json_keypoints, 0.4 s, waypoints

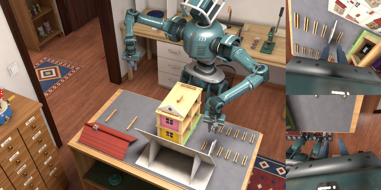R 448 -259 286, 0 0 -100, 49 -87 0, 30. L 485 414 177, 0 0 -100, 39 -92 0, 24. Base. Camera 1503 971 1419, -51 -56 -65, -70 71 -6
{"right": {"points": [448.4, -259.7, 405.8, 435.8, -237.7, 285.9, 460.5, -281.1, 285.7]}, "left": {"points": [485.5, 414.5, 297.2, 493.8, 394.2, 177.2, 476.6, 434.7, 177.2]}, "base": [0.0, 0.0, 0.000]}

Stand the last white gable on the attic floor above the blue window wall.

{"right": {"points": [448.5, -259.6, 405.7, 435.8, -237.6, 285.8, 460.5, -281.0, 285.6]}, "left": {"points": [481.1, 423.8, 187.8, 487.2, 403.5, 67.7, 475.6, 446.0, 68.0]}}
